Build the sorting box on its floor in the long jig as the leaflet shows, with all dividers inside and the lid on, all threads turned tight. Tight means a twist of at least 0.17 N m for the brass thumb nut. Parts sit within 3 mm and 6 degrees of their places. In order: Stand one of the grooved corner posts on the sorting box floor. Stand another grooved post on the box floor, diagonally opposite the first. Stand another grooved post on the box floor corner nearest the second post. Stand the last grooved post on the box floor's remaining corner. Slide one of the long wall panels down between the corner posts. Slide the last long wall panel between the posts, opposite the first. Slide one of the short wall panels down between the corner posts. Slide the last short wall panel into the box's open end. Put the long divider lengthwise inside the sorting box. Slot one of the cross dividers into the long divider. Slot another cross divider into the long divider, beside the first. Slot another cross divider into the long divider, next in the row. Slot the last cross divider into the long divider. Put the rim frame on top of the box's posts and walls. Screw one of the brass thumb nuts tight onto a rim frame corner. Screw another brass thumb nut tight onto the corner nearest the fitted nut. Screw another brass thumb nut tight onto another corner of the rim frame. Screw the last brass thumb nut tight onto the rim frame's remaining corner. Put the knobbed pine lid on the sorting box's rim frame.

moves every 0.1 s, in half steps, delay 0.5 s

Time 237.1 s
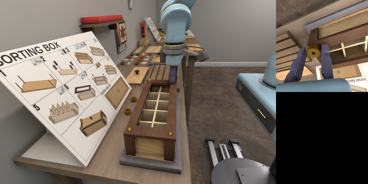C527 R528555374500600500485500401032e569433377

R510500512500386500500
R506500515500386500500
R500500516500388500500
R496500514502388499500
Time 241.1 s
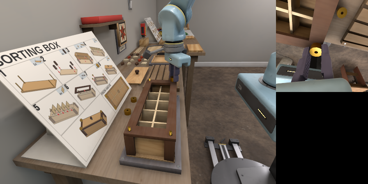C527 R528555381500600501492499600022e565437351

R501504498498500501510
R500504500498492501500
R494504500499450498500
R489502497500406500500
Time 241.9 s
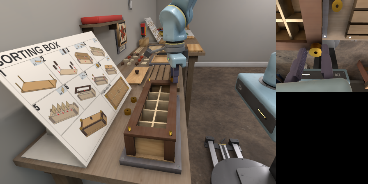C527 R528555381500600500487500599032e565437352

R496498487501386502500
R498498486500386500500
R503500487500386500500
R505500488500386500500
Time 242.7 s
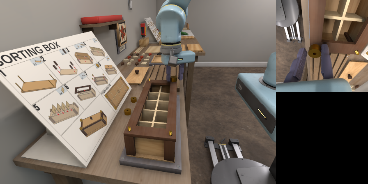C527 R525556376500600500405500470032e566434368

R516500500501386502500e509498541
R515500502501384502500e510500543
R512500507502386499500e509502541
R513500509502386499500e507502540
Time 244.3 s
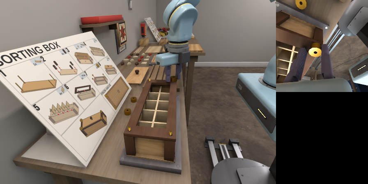C527 R531556379500600500586500550032e572437401

R502500493500562500500
R503500489498596501500
R501500487500610500500
R498500486500614500500
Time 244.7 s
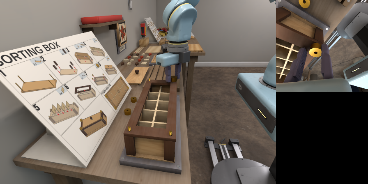C527 R531556379500600500587500549032e572437401

R496500487500614500500
R495500489500612500500
R493500490500612500500
R492500492500612500500
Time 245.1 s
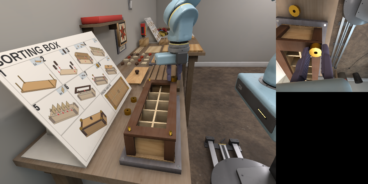C527 R531556377500600500599500488023e571435394

R492500492500614500500
R490500494498614501500
R491500496498612499500
R491500498498612499500
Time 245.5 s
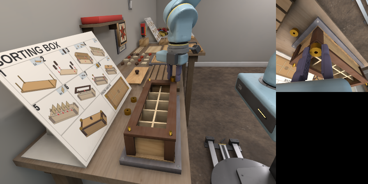C527 R530556375500600500555500416022e570433384

R492500500498612501500
R492502502498612499500
R495502504498612499500
R497502505498614501500
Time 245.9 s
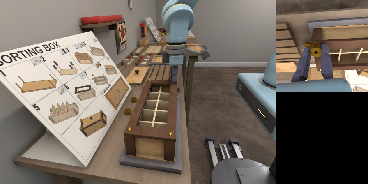C527 R527556375500600500472500404022e568433376

R499502504498614499500
R502502506498614499500
R504502505498612499500
R505502505498612499500e496506472
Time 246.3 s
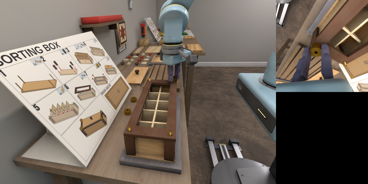C527 R526556377500600500409500459022e567434369

R507502502498614499500
R509504502498614499500
R510504499498614499500
R512504497498606499500
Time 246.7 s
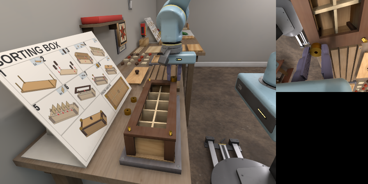C527 R526555379500600500409500542022e566435361

R507504496498564499500
R503504495498522499500
hold
hold
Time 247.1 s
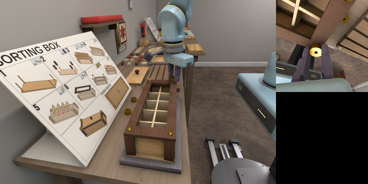C527 R528555381499600501474499597022e565437353

R501504498498498499510
R500504500498490499500
R496502499498450499500
R489500497498408501500
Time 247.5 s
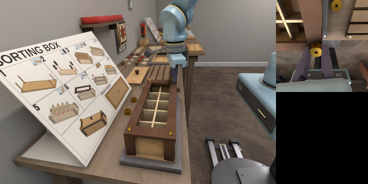C527 R528555381499600501503499600022e565438349

R486500494500388500500
R487500491501384502500
R490500488499384502500e505490546
R493500490500386500500e504492545
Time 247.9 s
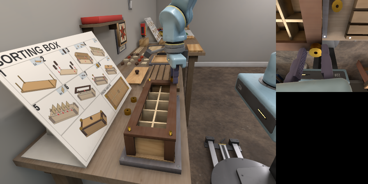C527 R528556381500600500487500599032e564437352

R496498487500384500500
R498498486500386500500
R503500487500386500500
R504502486500386500500
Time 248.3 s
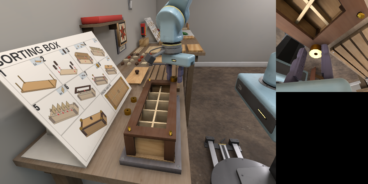C527 R525556379500600500416500554032e565436361

R509500487501386502500
R510498491501388502500
R510498493500386500500
R513500496500386500500
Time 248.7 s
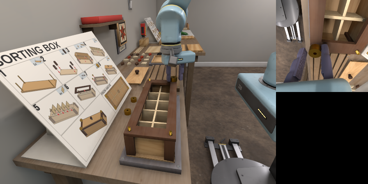C527 R525556376500600500405500469032e566434368

R516500500500386500500
R515500502501386502500
R512500505501386502500
R512500507502386499500
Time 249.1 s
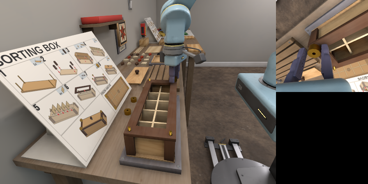C527 R527556374500600500463500407032e568434375

R511500511502386499500
R508500512500386500500
R504500515500388500500
R502500516500386500500
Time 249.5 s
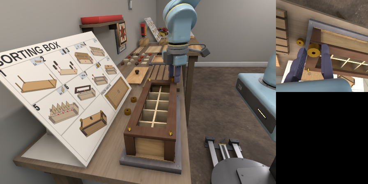C527 R530556374500600500548500412032e570433383

R497500513500388500500e505516555
R493500510500396500500
R494500508500432500500
R497500503500474500500
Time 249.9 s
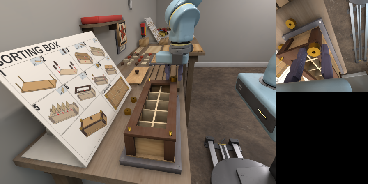C527 R532556377500600500598500481032e571434392

hold
hold
R499500498500514500468
R501502498500530500500
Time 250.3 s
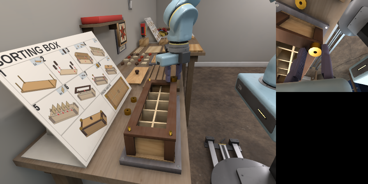C527 R531556379500600500586500550032e572437402

R502502493500562500500
R503502489500594500500
R501502487500612500500
R498502486498614501500
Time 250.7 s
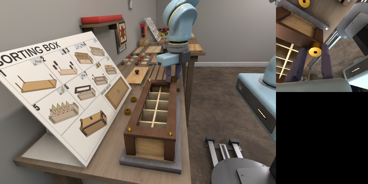C527 R531556379500600500587500549030e572437402

R496502487498612501500
R494502487500614500500
R491502490500614500500
R491502490500614500500
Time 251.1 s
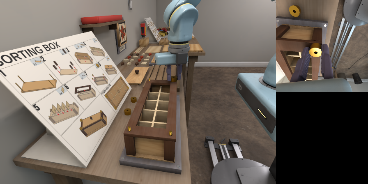C527 R531556377500600500599500487023e571435394

R490502493498612501500
R488502495498614501500
R489502499498612499500
R490502501498614499500
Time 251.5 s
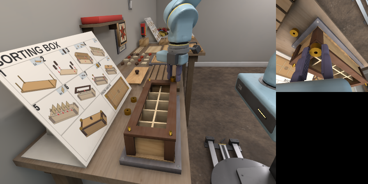C527 R530556375500600500554500416023e570434385

R490502503498614499500
R493502504498612499500
R495504505498614501500
R498504507500614500500
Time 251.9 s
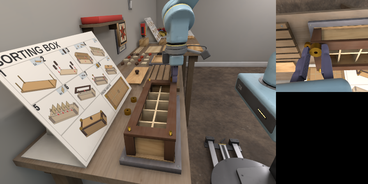C527 R528556375500600500473500404023e568433376

R500504506498614499500
R502504508498612499500
R506504507499612498500
R508504506499614498500
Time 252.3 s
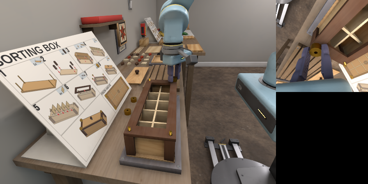C527 R526556377500600500409500459023e567434369

R509504504498614499500
R511504501498614499500
R512506499498614499500
R513506496497606497500e495510466
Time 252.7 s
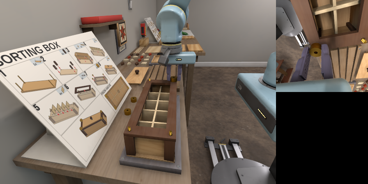C527 R526555379500600501409499542023e566435362

R509506493498564499500
R504506493498522499500
hold
hold
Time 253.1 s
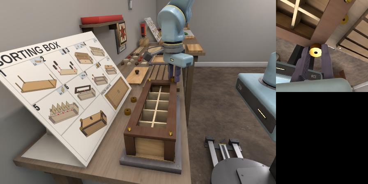C527 R527555381499600501474499597023e565437353

R503506497498500499510
R502506499498492499509
R495504497498450499500
R488502495498406501500
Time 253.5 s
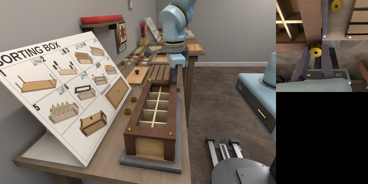C527 R528555381499600501503499600023e565438350

R488500493499388502500
R489500491501384502500
R490500488500384500500
R492500486500384500500
R494498487500386500500
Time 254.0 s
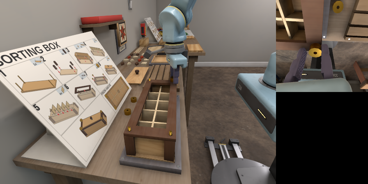C527 R528556381500600500477500597032e564437355

R498498486500384500500
R503500487500386500500
R505500488500388500500
R507500488500386500500e507496540
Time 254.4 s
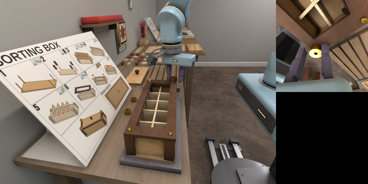C527 R525556379500600500411500545032e565435362

R509500489500386500500
R513500494501386502500
R513500496501386502500
R514500498500388500500
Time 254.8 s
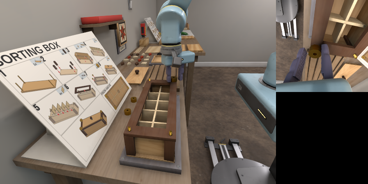C527 R525556376500600500409500459033e566434369

R515500502500386500500
R514500506500386500500
R513500509500386500500
R509500510500388500500
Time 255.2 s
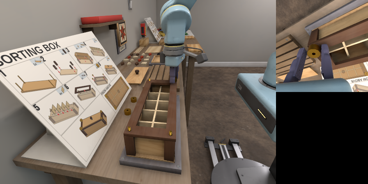C527 R527556374500600500473500404032e568434377

R508500512500388500500
R506500515500386500500
R502500516500388500500
R496500514500388500500
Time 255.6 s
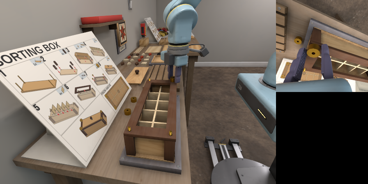C527 R531556374500600500558500418033e570434386

R491500511500394500500
R493500506500432500500
hold
R500500500
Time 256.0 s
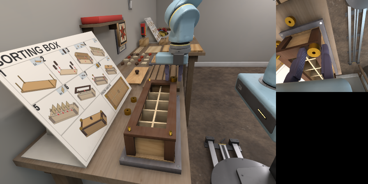C527 R532556377500600500600500491033e572436396

hold
R500500500500502500467
R499500498500510500500
R501500498500524500500
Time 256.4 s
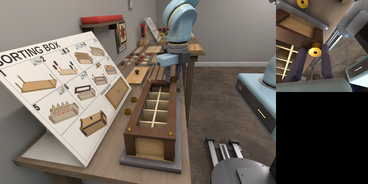C527 R531556379500600500586500552032e572438402

R502500493501556502500
R502500491500588500500
R501500489500604500500
R499500490500606500500
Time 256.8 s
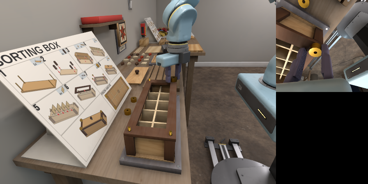C527 R531556379500600500587500549032e572438401

R497500488500608500500
R495502489500608500500
R493502490500608500500
R493502491500606500500
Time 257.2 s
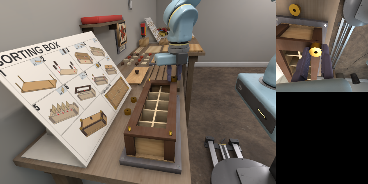C527 R531556377500600500600500492022e571435394

R492502494498606501500
R492502494498606501500
R491502496498606499500
R491502498498606499500
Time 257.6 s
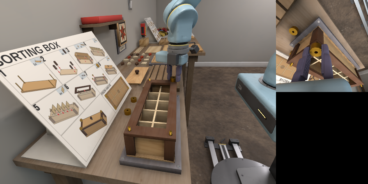C527 R530556375500600500561500421022e570434385

R492502500498608499500
R492502500498606499500
R494502502498608501500
R495502504498608501500
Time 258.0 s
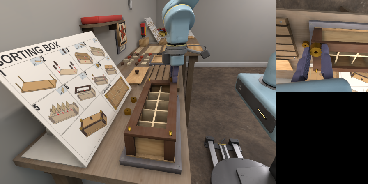C527 R528556375500600500485500401022e568434377

R497502505498606499500e492504479
R499502504498606499500
R501504504498606499500
R503504503498608499500
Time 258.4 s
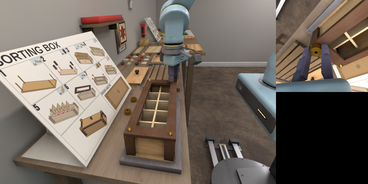C527 R526556376500600501417500444022e567434370

R505504503498608499500
R507504502498606499500
R508504500498606499500
R508504500498604499500
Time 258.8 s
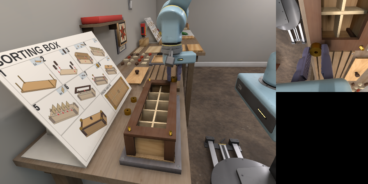C527 R526556379500600501402500522022e566435364

R508504498498592499500
R507504496498574499500
R505504495498542499500
hold
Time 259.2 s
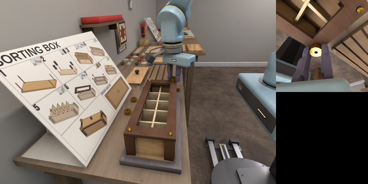C527 R527556381500600501450499587022e565436356

hold
R503504495498528499500
R507504494498552499500
R505504495498538499500
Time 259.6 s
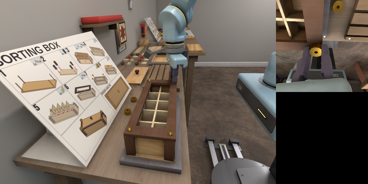C527 R528556381500600501502499600022e564438350

hold
hold
R502506493498528499500e497504497
R506506492498552499500
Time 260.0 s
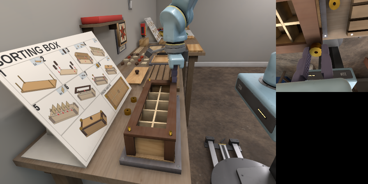C527 R529556381500600501523499597022e564439347

R504506493498536499500
R502506493498512499500
hold
hold
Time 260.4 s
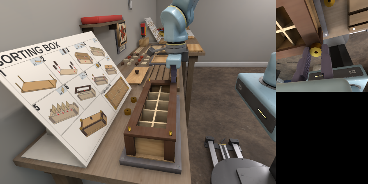C527 R529556381500600501537499593022e564439346

R504506493498528499500
R506506490498552499500
R504506493498536499500
R502506493498512499500
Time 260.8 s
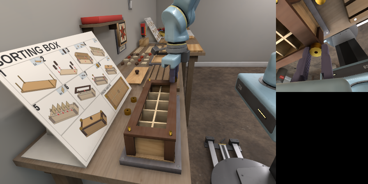C527 R530556381500600501553499585022e564440343

hold
hold
R503506497498498499510
R504506499498490499500
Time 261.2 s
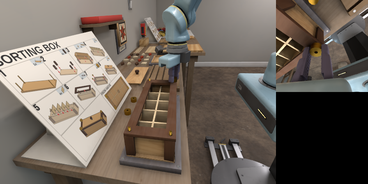C527 R530555380499600501572499569022e564441340

R499504502498454501500
R493500506498416501500
R489500505498398501500
R487500504501394502500
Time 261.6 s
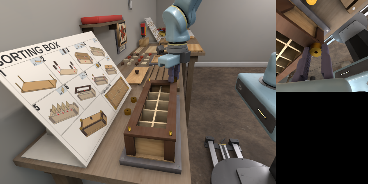C527 R531556380500600501573499568025e564441340

R485500500501394502500
R484498496500396500500
R486498494498394501500
R489500491498396501500
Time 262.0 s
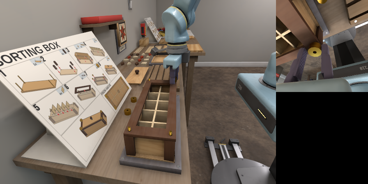C527 R530556381500600500529500596032e564439347

R491498490500394500500
R492498488500394500500e505492540
R499500488500396500500
R503500489500406500500
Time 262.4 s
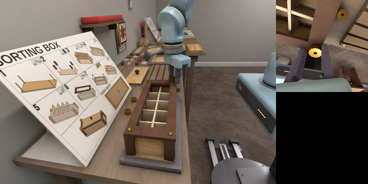C527 R527556381500600500451500587032e564437356

R504500491500440500500
hold
hold
hold
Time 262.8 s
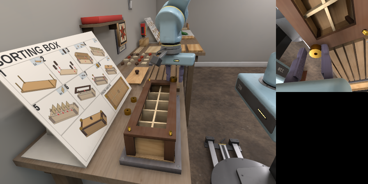C527 R525556379500600500403500526032e565435364

R501500504498512501468
R502500508498530501500
R503500510499564498500
R505500509499594498500
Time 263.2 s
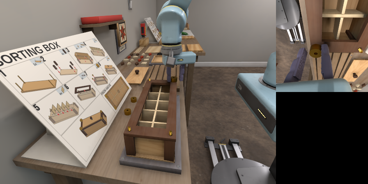C527 R525556377500600500400500499032e566435366

R507500510499608498500
R508500508499610498500
R510502507499610498500
R512502505499606498500
